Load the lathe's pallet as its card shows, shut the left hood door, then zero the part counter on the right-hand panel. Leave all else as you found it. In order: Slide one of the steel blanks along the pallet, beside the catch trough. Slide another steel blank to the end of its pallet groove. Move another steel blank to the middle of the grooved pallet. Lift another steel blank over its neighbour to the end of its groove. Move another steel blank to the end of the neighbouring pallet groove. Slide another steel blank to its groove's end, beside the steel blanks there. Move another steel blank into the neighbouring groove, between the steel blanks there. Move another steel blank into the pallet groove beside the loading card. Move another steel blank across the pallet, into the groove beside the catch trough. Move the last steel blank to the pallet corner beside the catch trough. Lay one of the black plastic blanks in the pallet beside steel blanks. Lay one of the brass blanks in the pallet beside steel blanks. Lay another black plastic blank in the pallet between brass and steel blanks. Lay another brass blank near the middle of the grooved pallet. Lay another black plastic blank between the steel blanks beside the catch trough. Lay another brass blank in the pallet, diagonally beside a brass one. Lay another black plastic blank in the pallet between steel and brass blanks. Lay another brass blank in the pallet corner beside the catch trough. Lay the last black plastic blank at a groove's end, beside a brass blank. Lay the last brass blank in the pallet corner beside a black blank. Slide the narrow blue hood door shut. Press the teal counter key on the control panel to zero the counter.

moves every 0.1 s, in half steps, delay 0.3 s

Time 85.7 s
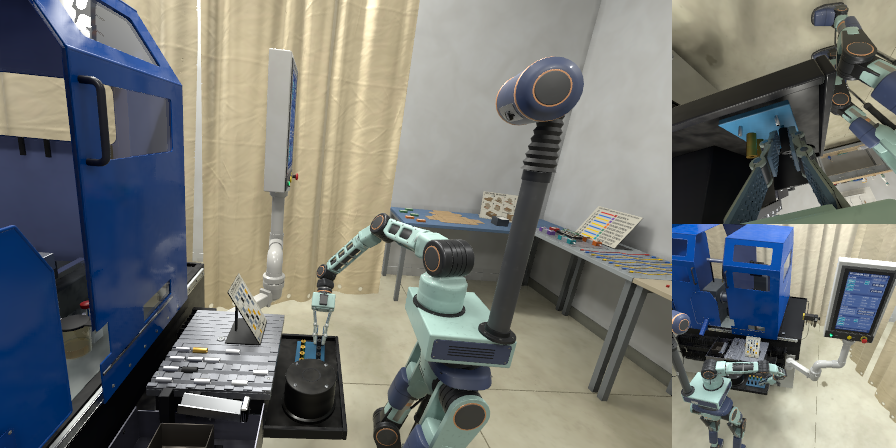C515 R502697535498571429600500498016e554582555

hold
hold
R501490497504498502500
R499478496509492506500
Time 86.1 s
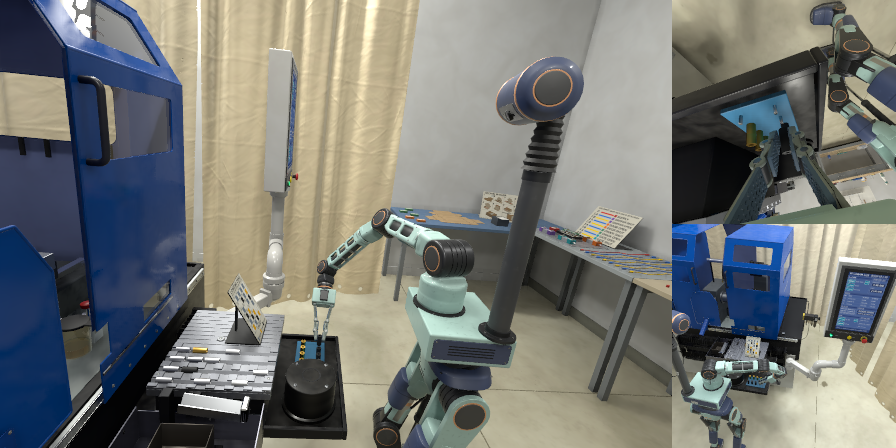C515 R502693535498571429600500498016e555579555

R497462492513486513500
R495450489518482517500
R491444480520478518500
R488444467520478518500
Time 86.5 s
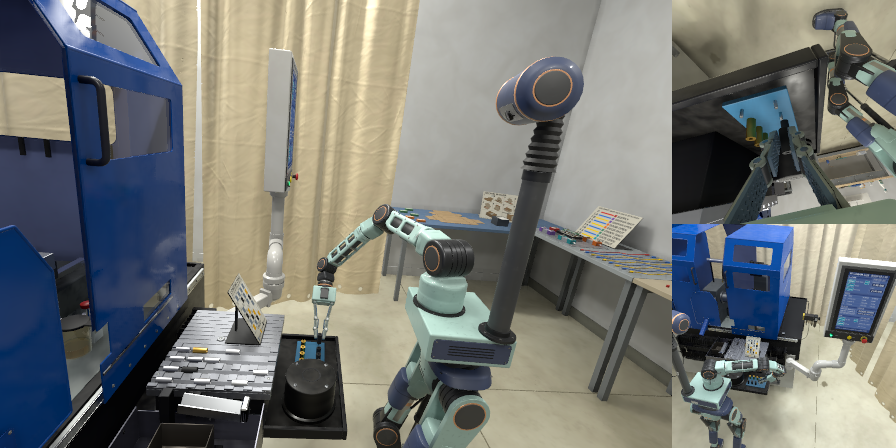C515 R501689534498575433600505504016e556571555

R481450455521478520500e505420479
R476454444522478519500e496424473
R471460433521478517500
R470462426520478518500
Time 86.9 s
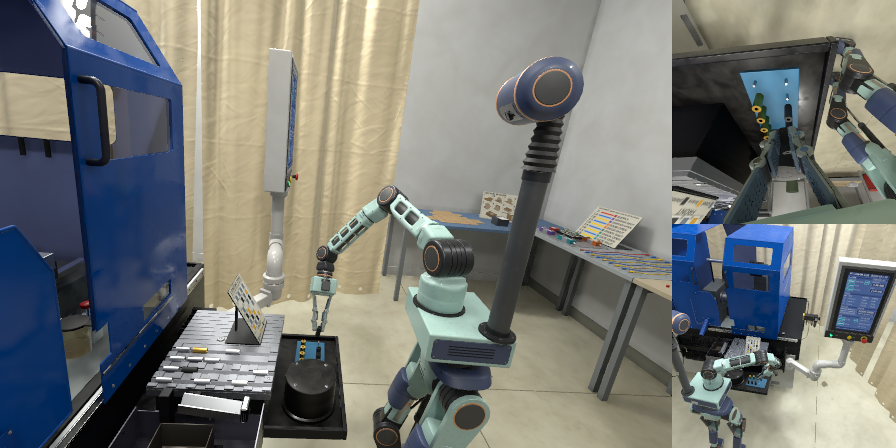C515 R498677528496584446596518522016e557552552

R470462424520478518500
R470462424521478520500
R469462422521476520500
R470464424520478518500
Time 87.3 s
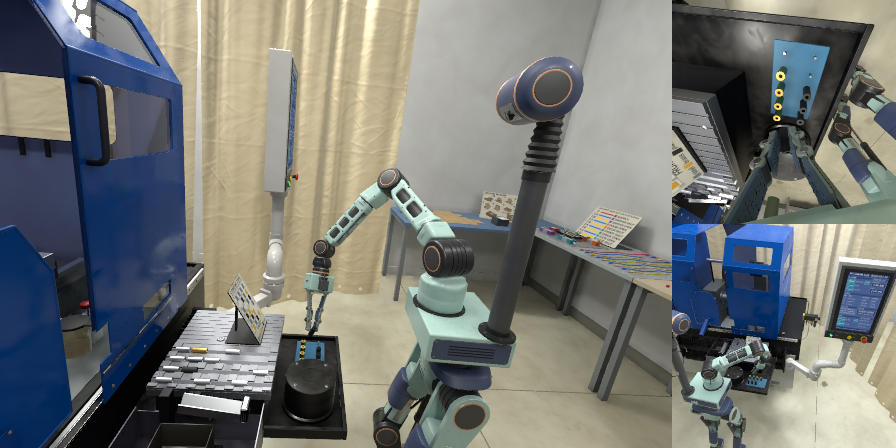C515 R492668512492591460587526541016e552536542

R470464424520478518500
R470464424521478520500
R470466426521478520500
R466468429520478518500
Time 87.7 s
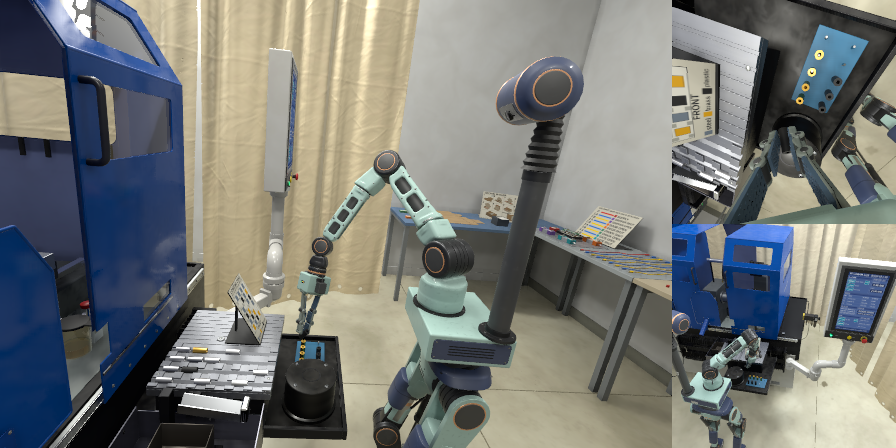C515 R484660495484595473574529560016e544521526

R458472434521478517500
R449476438522478519500
R435484447521478520500
R422490459521478520500
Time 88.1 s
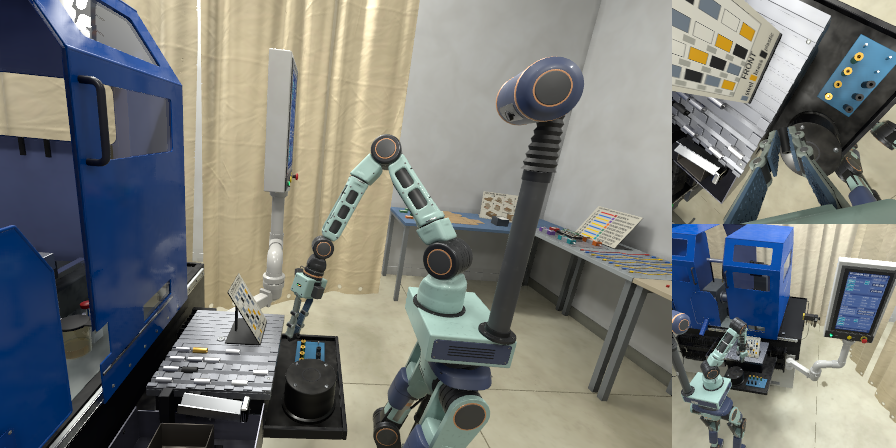C515 R476653479474595485558528576016e536510502

R411498471522480519500
R401504478521480520500
R399508483520482518500
R401512490520482518500
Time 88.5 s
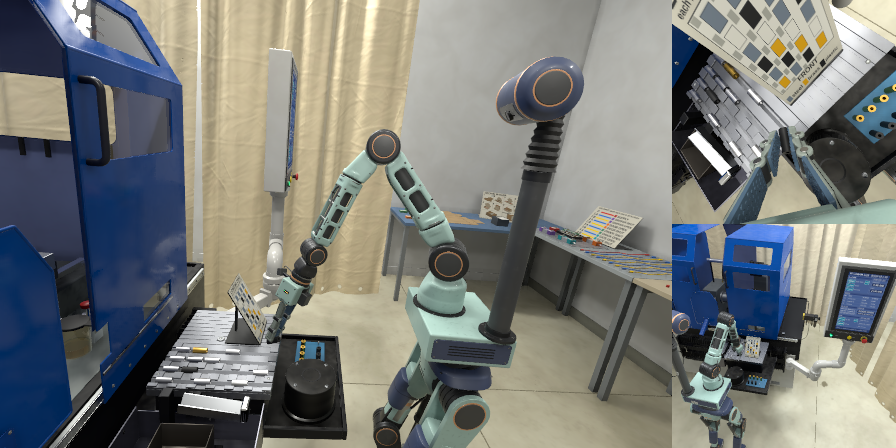C515 R459651469462592494540522589016e528509478

R416510494521480520500
R435508496522478521500e478540399
R450506498522478521500e487542391
R460506501523480520500e492544399
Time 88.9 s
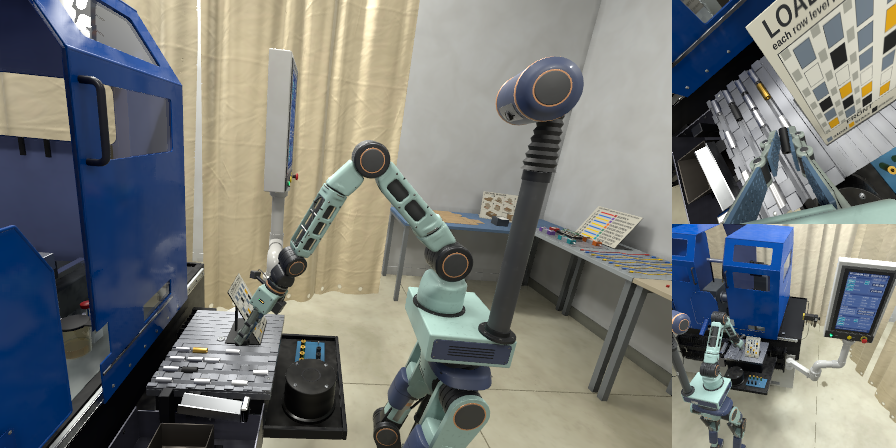C515 R439652466450587501524513596016e520517462

R467506505523480520500
R473508506522480521500
R477518506520482518500
R482528505516486513500
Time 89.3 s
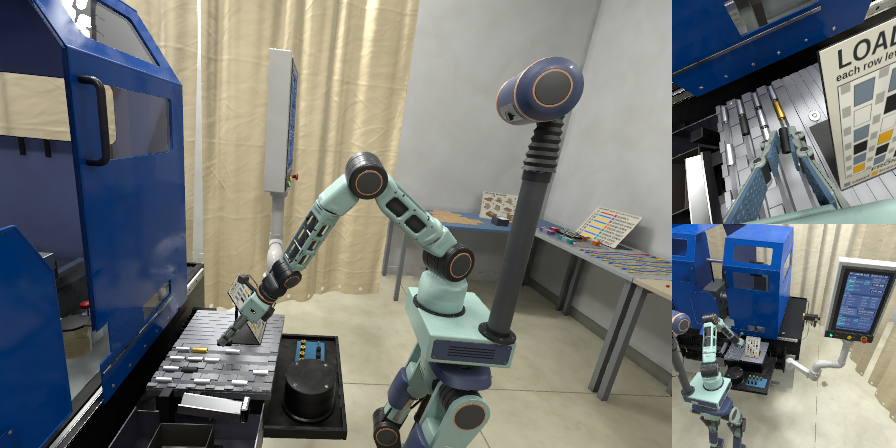C515 R429653466437578504506499600016e517526442

R489530505510492508500
R498526504
R501514502
hold
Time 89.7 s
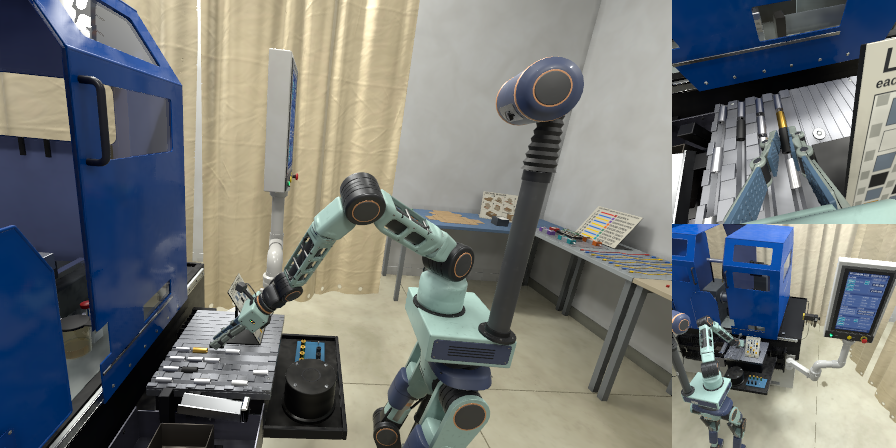C515 R425658466429571505495488599016e515537431

hold
R501506502
R501510502498500501500
R503510501
R503506501500500500513
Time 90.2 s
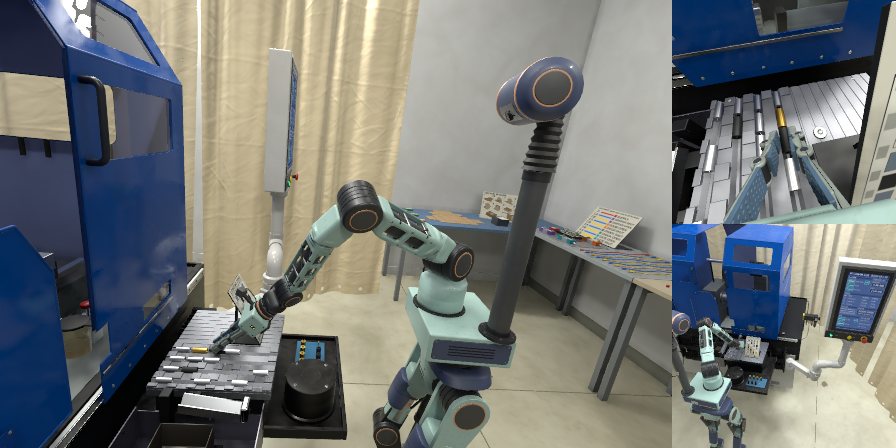C515 R425660466429570506495487599016e514539430

hold
hold
hold
R500500500
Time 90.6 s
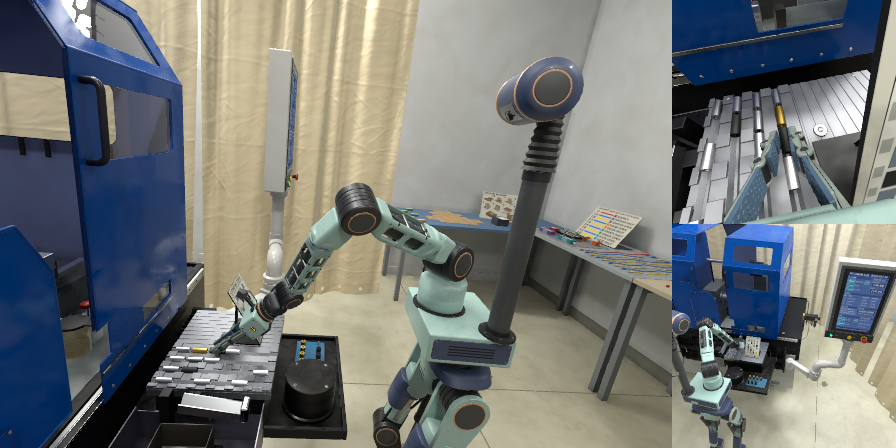C515 R425662466429570505495488599021e513541430

R500488500
R503476501499502498500
R519468499493508493500
R535466495484516487506
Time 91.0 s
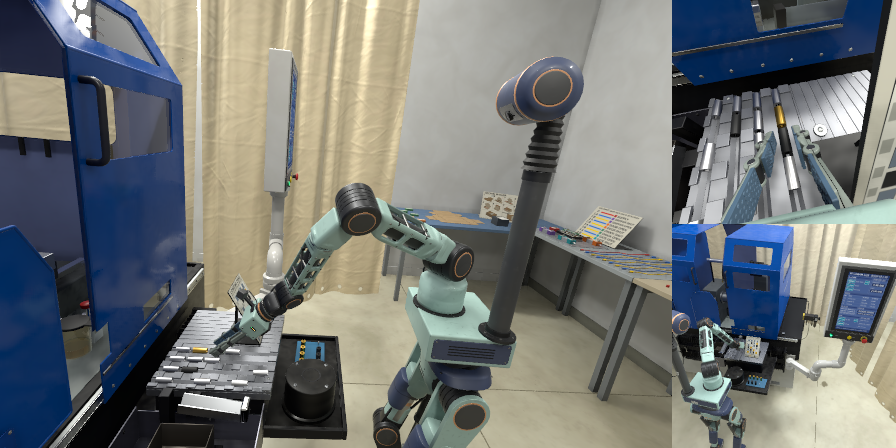C515 R425662466429570505495488599030e514541430

R552472494480520482500
R562482495478522479500
R579488495477522480500e529436560
R595492498477522480500e533442555
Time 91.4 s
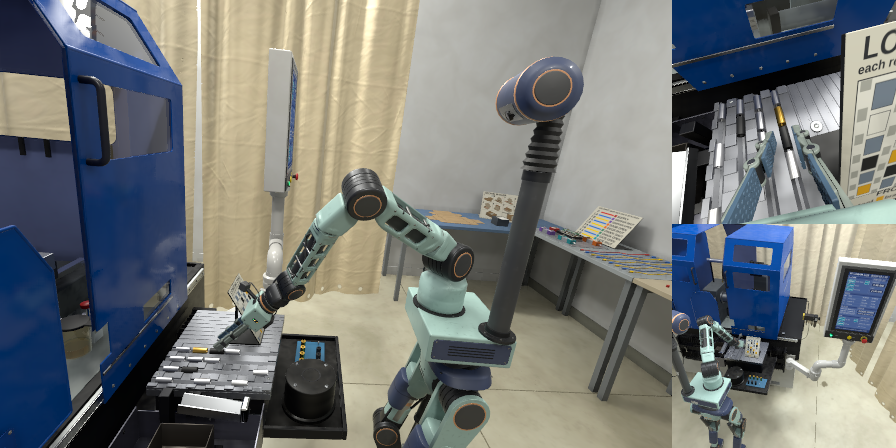C515 R431654466434575505503496600032e518527438

R605496499479520480500e533446560
R606498503479520480500e533450567
R602502511478522479500
R588506520478522479500
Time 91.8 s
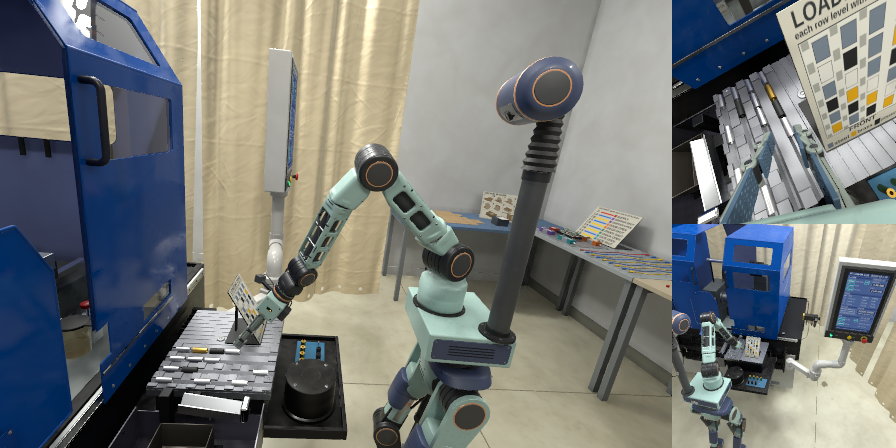C515 R449652465446584502521511597036e526514450

R568512529478520479500
R548514535479518480500
R531514539482516483500
R524518542483516485500
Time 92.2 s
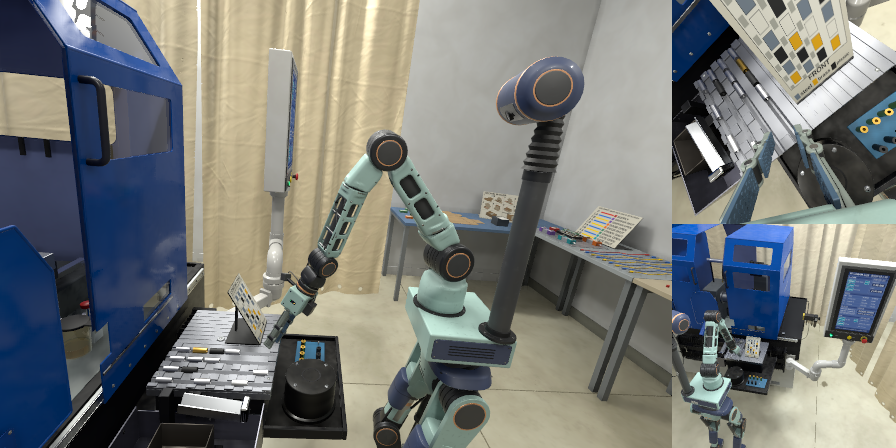C515 R470653469459591496539521590036e530507468

R516518545484514487500
R514518549483516485500
R510520558482518483500
R507524568479520483500
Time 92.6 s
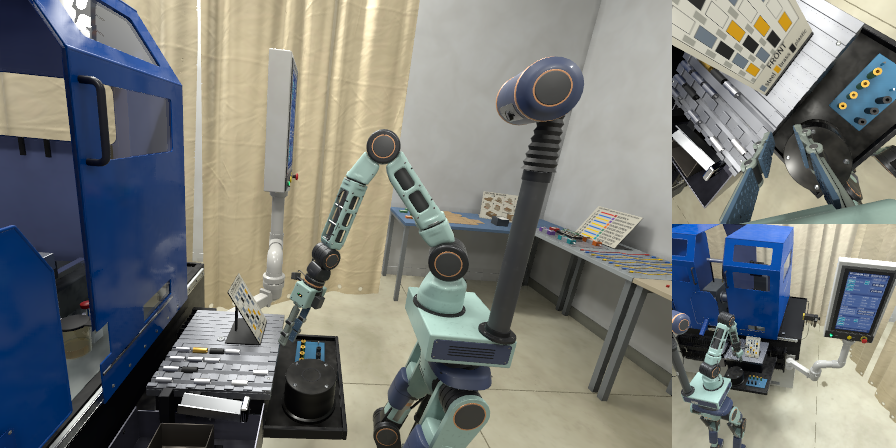C515 R477656478469595489553526581036e533510496

R509528574476522482500
R511528577475524481500
R511528577477524480500
R510530575478522481500
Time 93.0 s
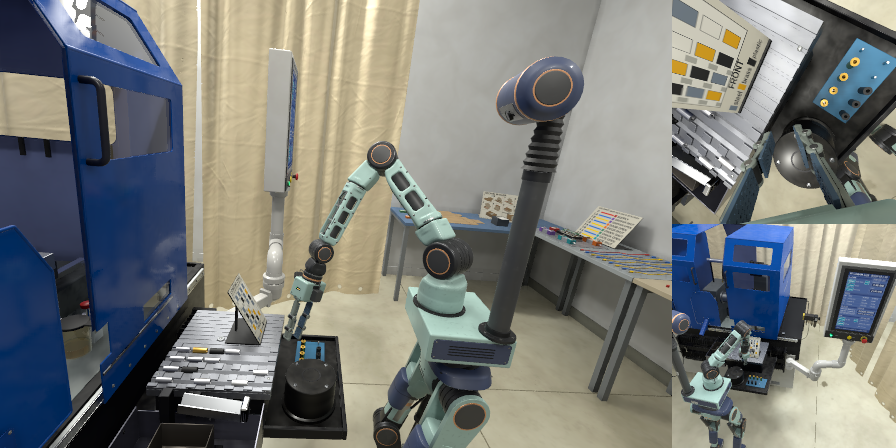C515 R479661491480596479567529568036e542524527

R510530575478522481500
R511532577477524480500
R512530574479524480500
R512532574479522480500
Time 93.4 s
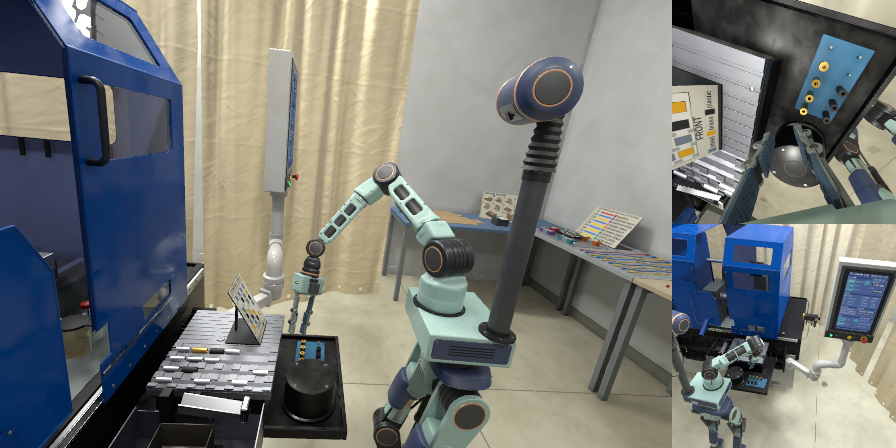C515 R482667508489593465582528549036e551542545

R511534570479522480500
R510538565479524480500e502582521
R507540553479524480500
R506544542479522480500
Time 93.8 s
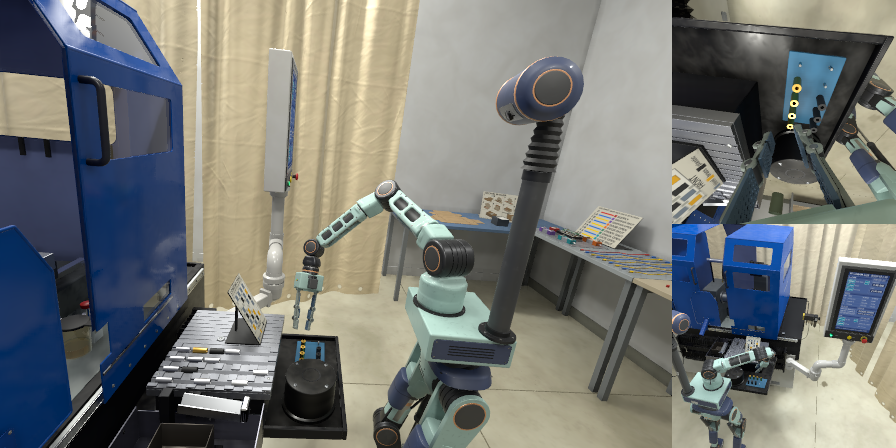C515 R485674525496587450593521529036e553558552

R505550533479522480500
R504550527480522482500
R502538518485516486500
R501524509492510491500
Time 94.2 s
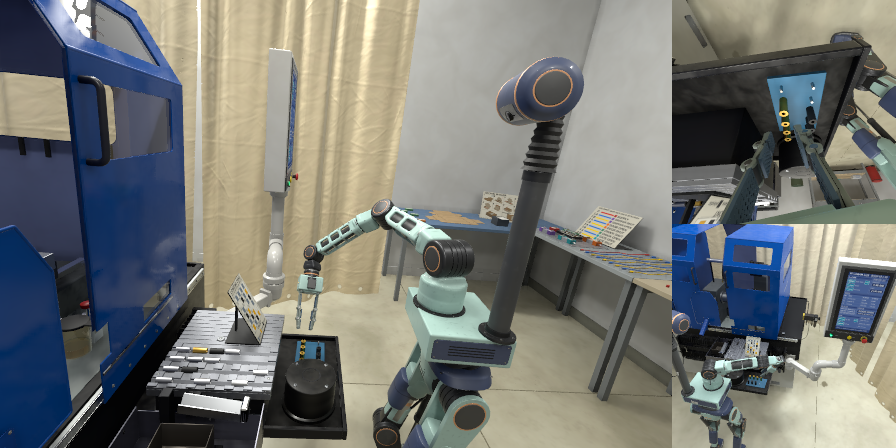C515 R487683536499577437599509509036e551578554

R499512503
hold
hold
R500502500
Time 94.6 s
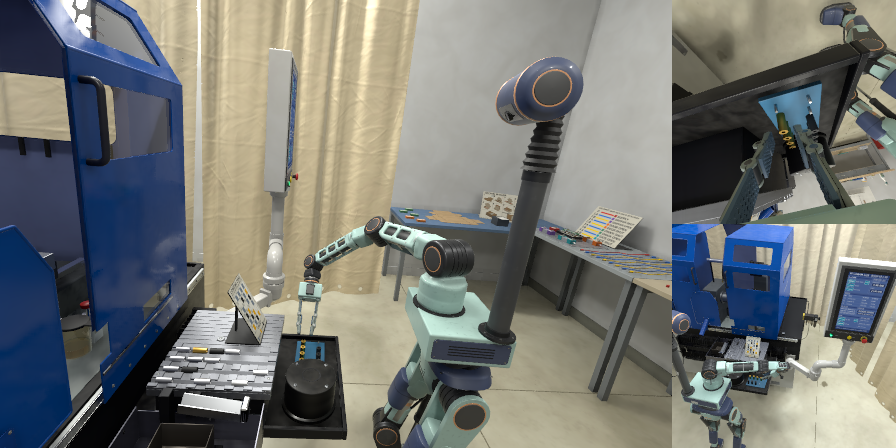C515 R487690539498571429600500498036e548588552

R498518494
R498536487
R498540482
R499536484500502500491
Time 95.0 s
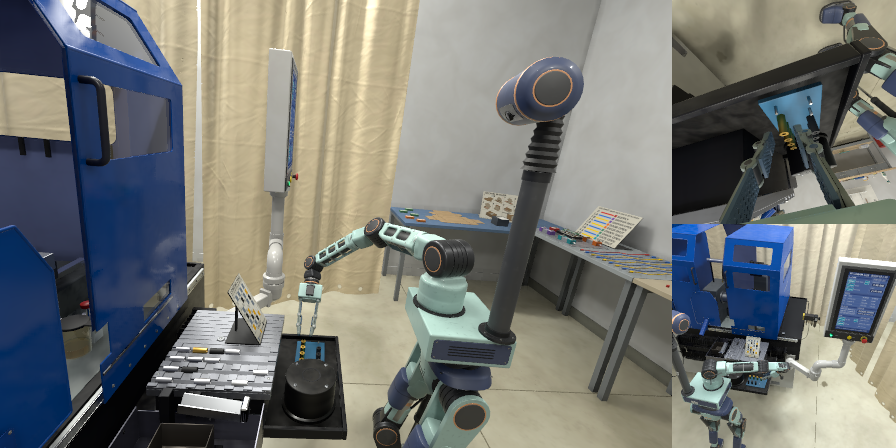C515 R487692539498571429600500498036e548589552

R499524491
R501512497
R500504500
hold
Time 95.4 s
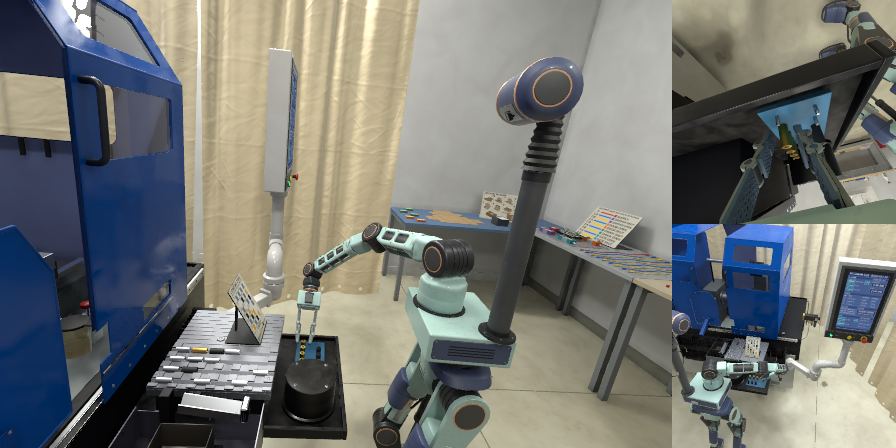C515 R487700535498571429600500497030e546594550

R500500500502500499473
hold
hold
hold
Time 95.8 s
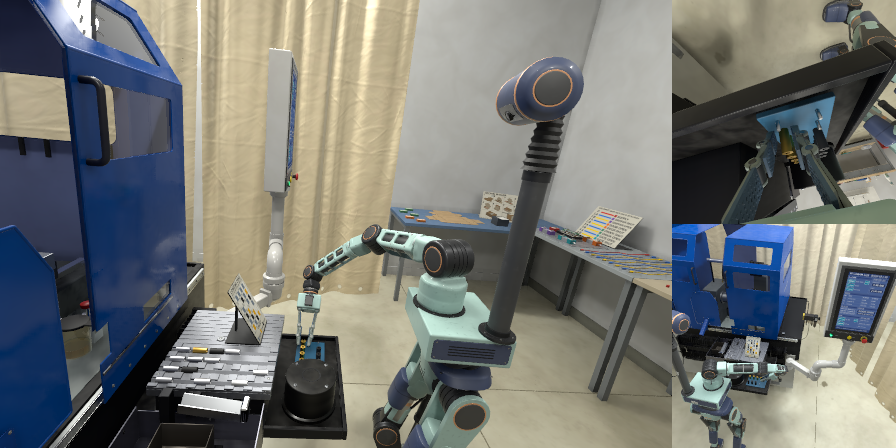C515 R487701535498571429600500497025e546594550

hold
hold
R500498500
R500492500
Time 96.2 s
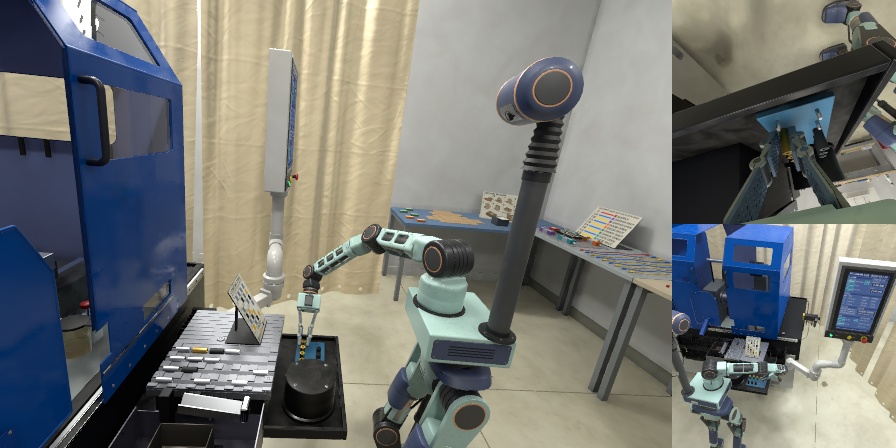C515 R487701535498571430600500497017e546594550

R500482500
R500470500e511480509
R500462500
R500474500497500499500
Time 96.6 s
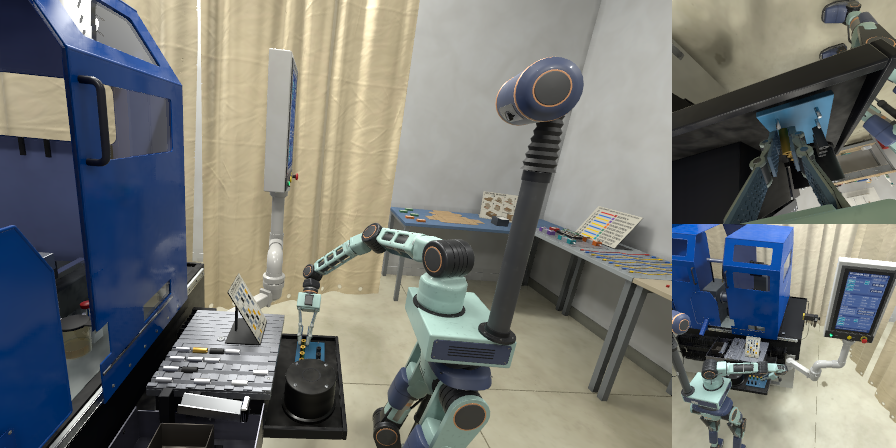C515 R487699535498571430600500497017e547592551

hold
R500500500
hold
R500498500501498502500
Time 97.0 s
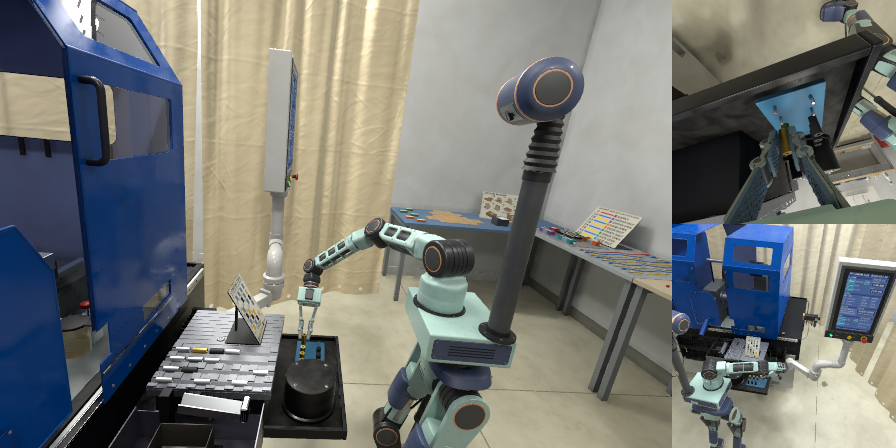C515 R487694535498571429600500497017e548589552

R499488498505496504500
R499476496507492507500
R499458491513486513500
R497446485517482518500
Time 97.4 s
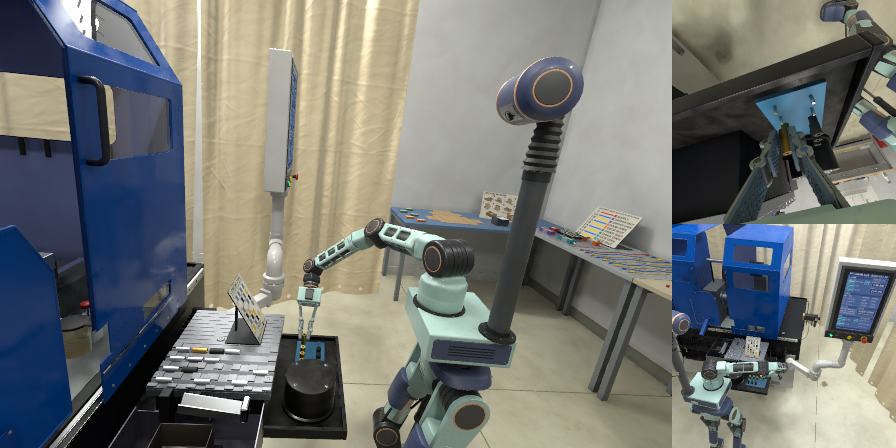C515 R487693535498572430600501499017e549587552

R495440475519480521500
R493442461520478523500
R492448442521478520500e516416492
R490454427521478520500
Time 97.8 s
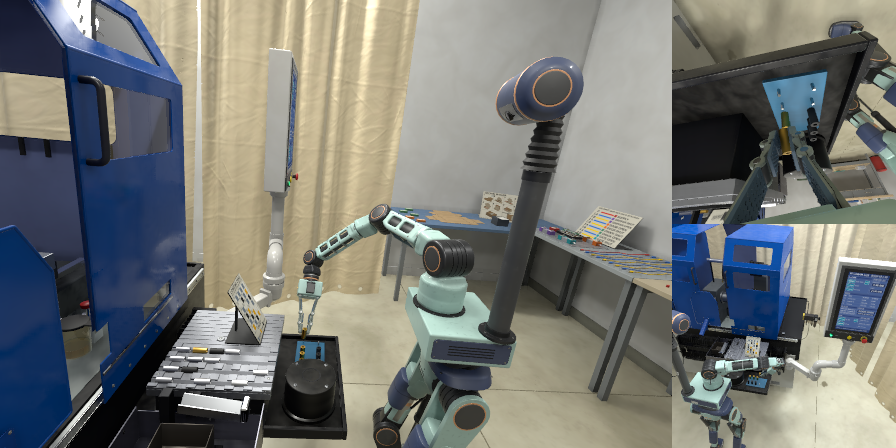C515 R486682531497580440598513512017e553570554

R487458417519478521500
R488458411519478521500
R489460409519476521500
R488462411519478521500e475426452
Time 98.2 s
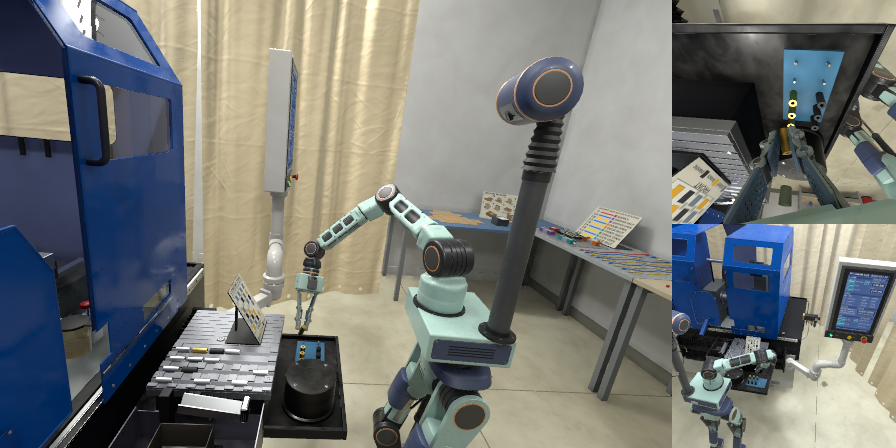C515 R483672516492588453591525532017e554551550

R487460410519478521500e470424441
R489460409521478520500e463420424
R490462410521478520500
R489462409519478521500
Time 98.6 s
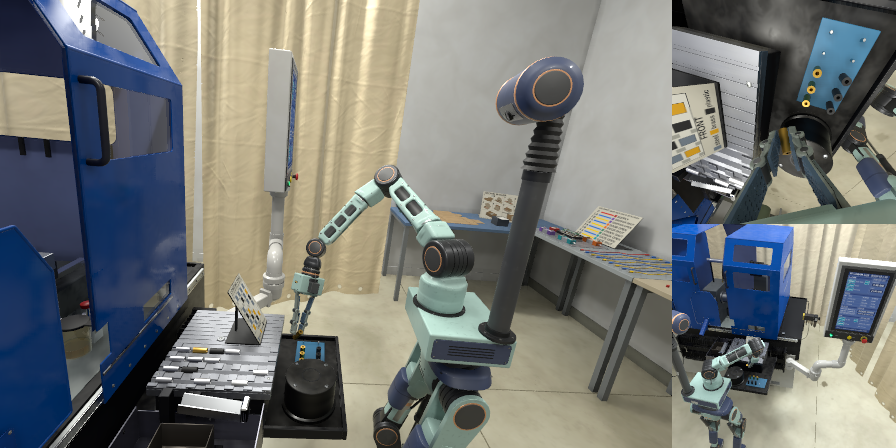C515 R480663496484592465579533551017e548533538

R486466415519478521500
R483472425521478520500
R477480438520480518500
R472484449518482517500
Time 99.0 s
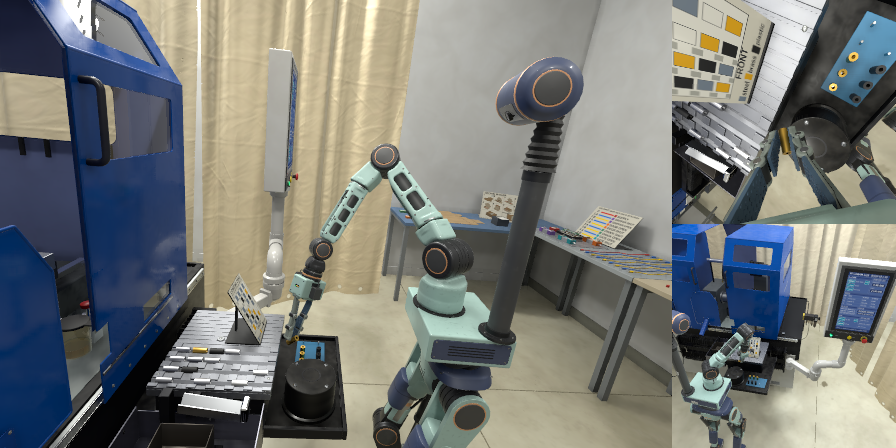C515 R477654477474594476563535569017e539515514

R468488456517482518500
R463492460518482519500
R460496462519482521500e484496376
R453498466522480521500
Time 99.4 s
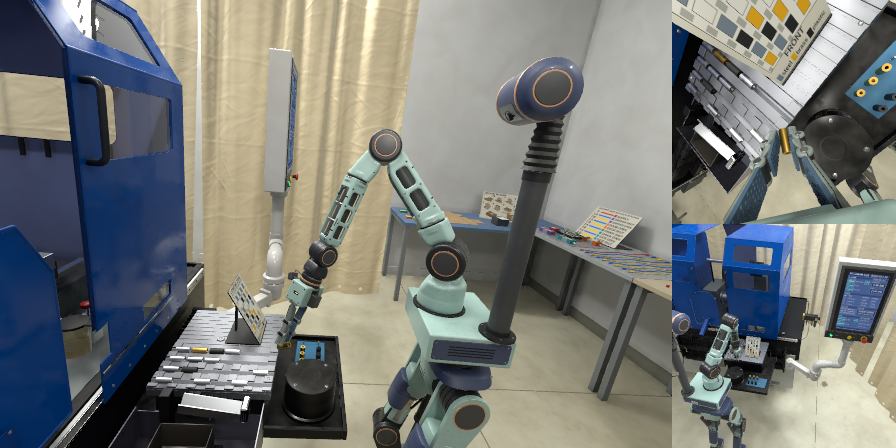C515 R471651464464592484547532582017e533507486

R447502471522478521500
R444506470522478521500
R443510473523478523500
R443508473523478523500
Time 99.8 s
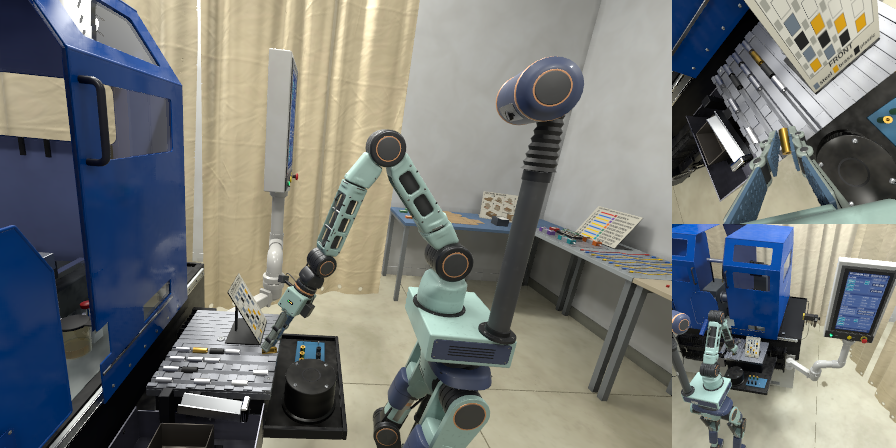C515 R461650457452587491529526592017e529508462

R444508475523478523500
R444510475523480523500
R448516477522480521500
R458526480517484518500
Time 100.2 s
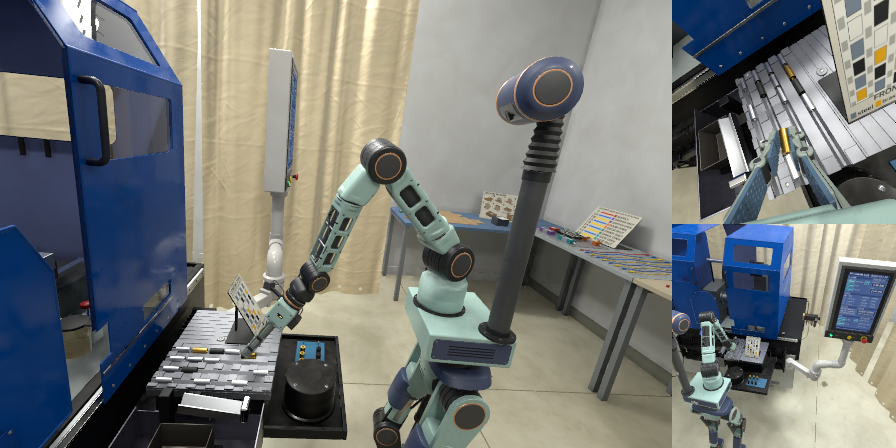C515 R448652451439579495509513599017e526516442

R471534489511488512500
R488534496506494506500
R498526501e493530478
R501512502e498516487
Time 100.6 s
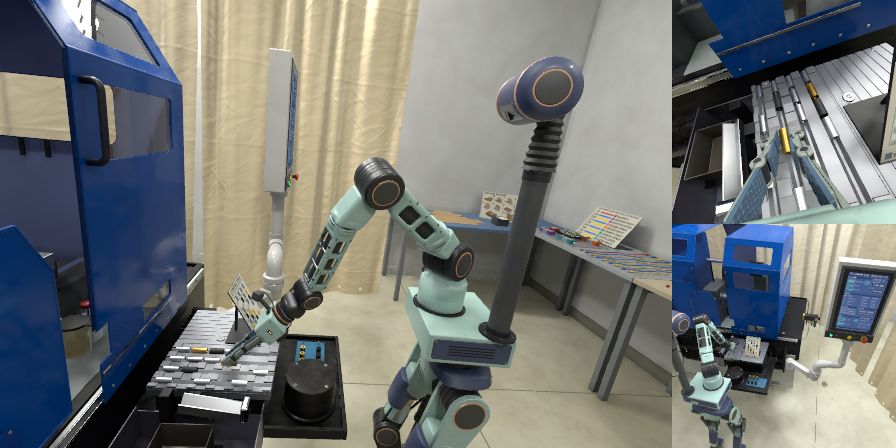C515 R439656446430571496495501600017e522528429

Re499504496
hold
hold
R500508500500502500500
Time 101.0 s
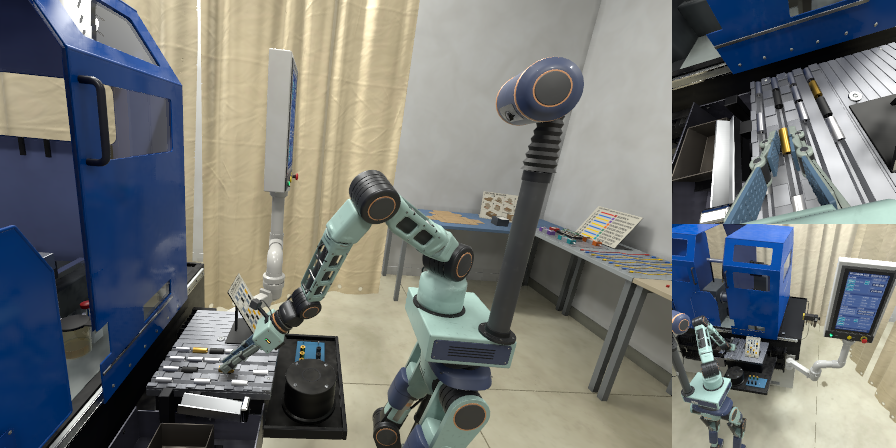C515 R438660446429571496495500600017e521532426

R498512501
R499510498
R500506500500500500513
hold
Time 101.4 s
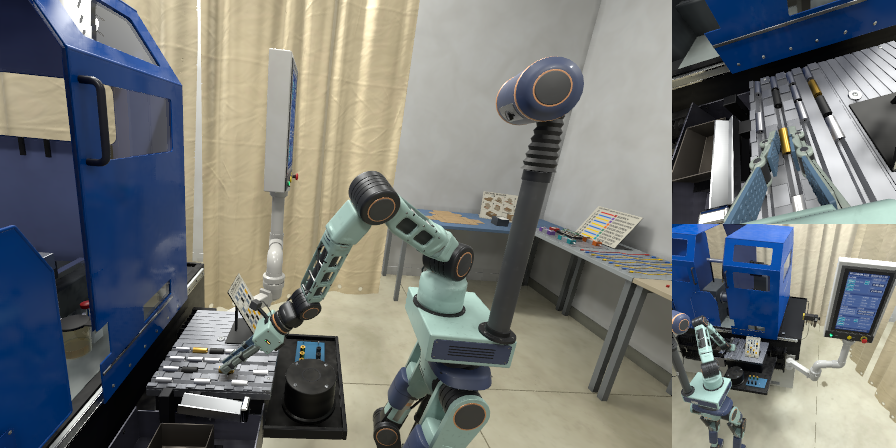C515 R438661446429571497495500600017e521533425

hold
hold
hold
R500490500
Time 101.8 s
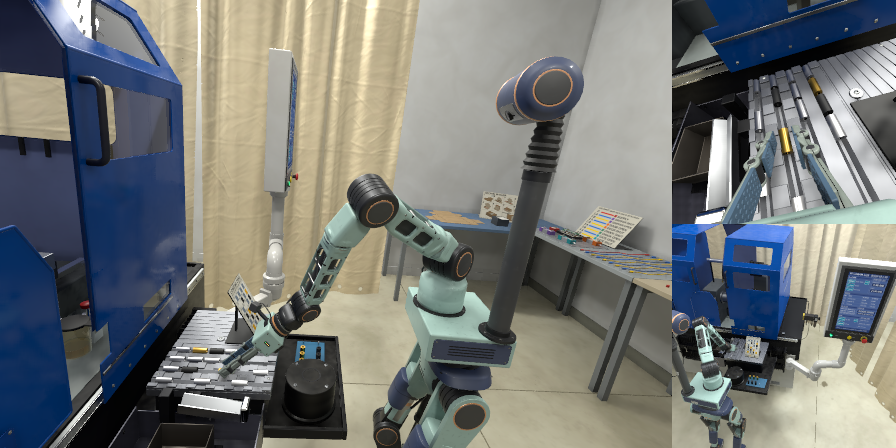C515 R438662446429571497495500600030e520534425

R503478501499502498500
R517470508493506493500
R534470515487512487500
R545476520483518482500
R552488523481520479500
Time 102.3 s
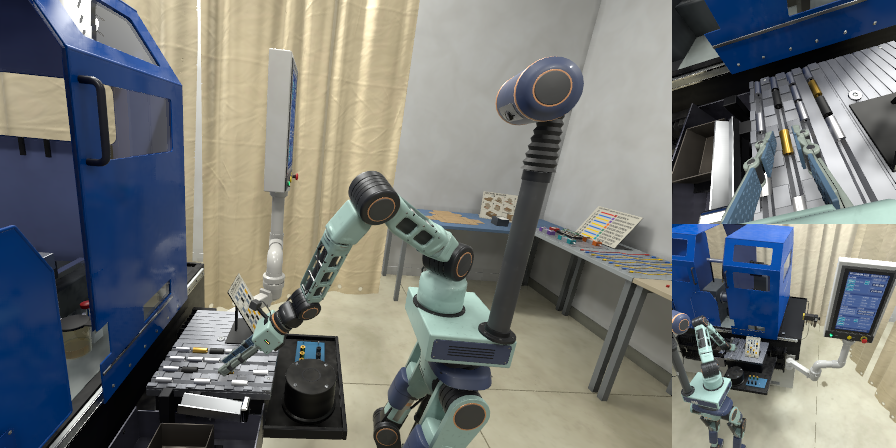C515 R439659446430571497496501600030e522529428

R554494526478522479500
R557494527478522479500
R556494525480520477500
R556494525479520476500
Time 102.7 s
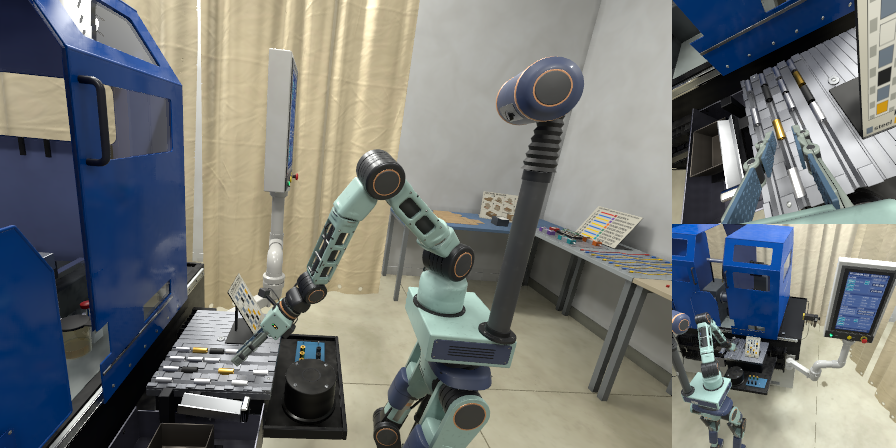C515 R449655451439580496512514598030e525517442

R556496530477522477500
R553498532478522479500
R551502536478520479500
R549504540478520479506
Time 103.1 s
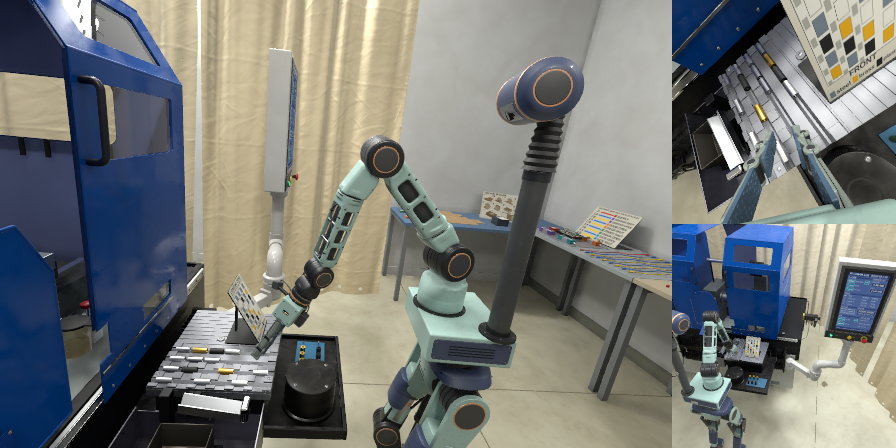C515 R460653456451587493528524593030e527511457

R544508543479518480500
R540512545481518479500
R536516553481520479500
R535520563478520479500
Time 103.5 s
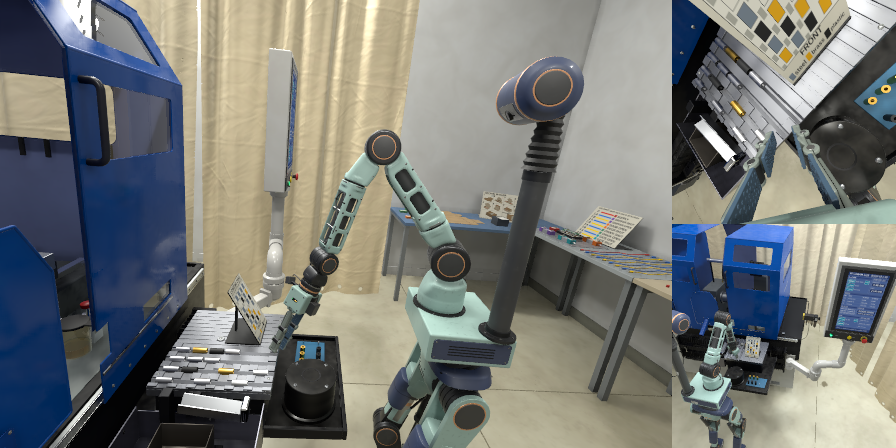C515 R473654465464592485550532581035e531508488

R534526571477520480500e556570665
R532528580477522480500
R532530582477522480500
R532532582478522479500
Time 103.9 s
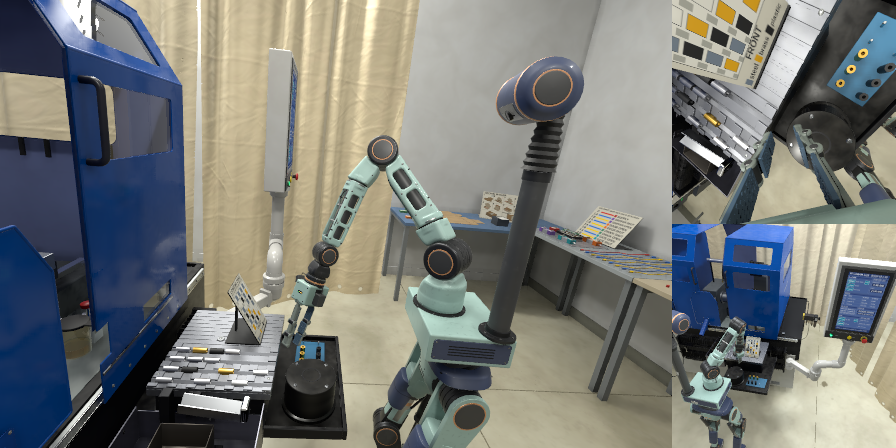C515 R481658478476594476566534567036e540519520

R532532582478522479500
R532532580479522480500
R532532580481522479500
R533534581480522477500e542568544
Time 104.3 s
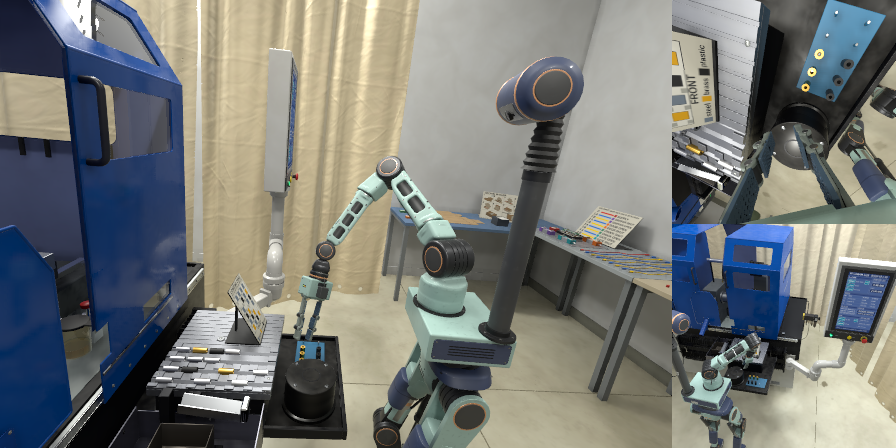C515 R489664496486592463581532549036e554536543

R531534578480522477500e535570537
R529536572481522479500
R524542561481522479500
R518548551479522480500
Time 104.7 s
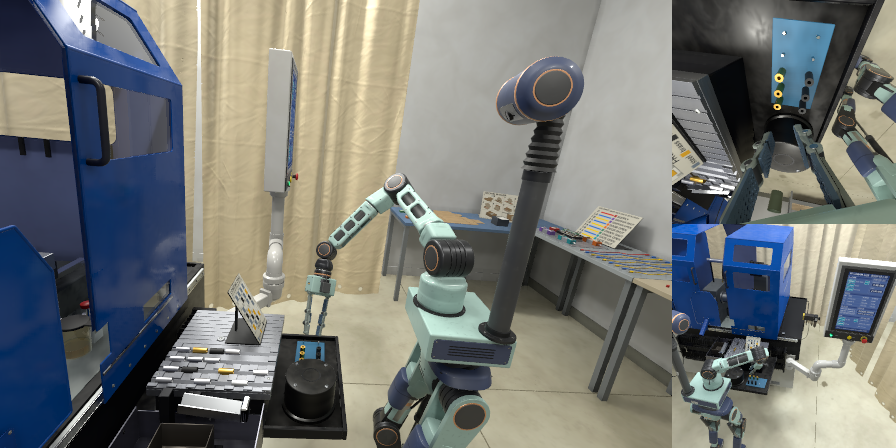C515 R496672514494586450593524529036e564551553

R512554540481520479500
R507556529481520479500
R502550518484518484500
R502536511491512490500
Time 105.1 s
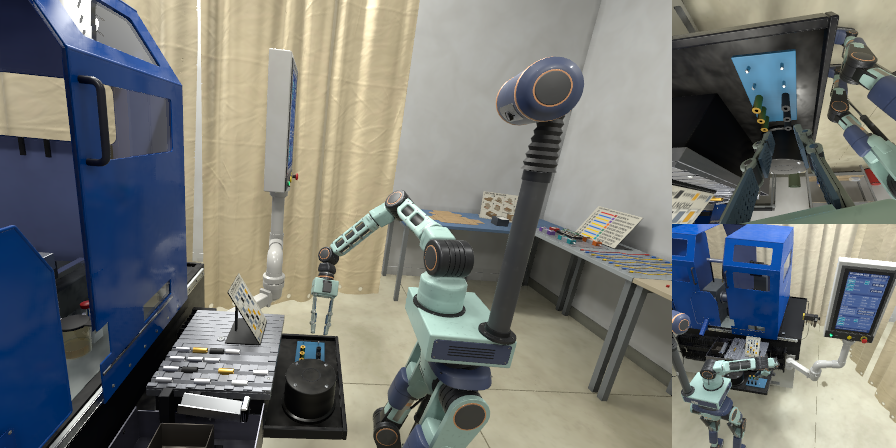C515 R501681527497578437599512510036e564567557

R502520506496506493500
hold
hold
R499502498
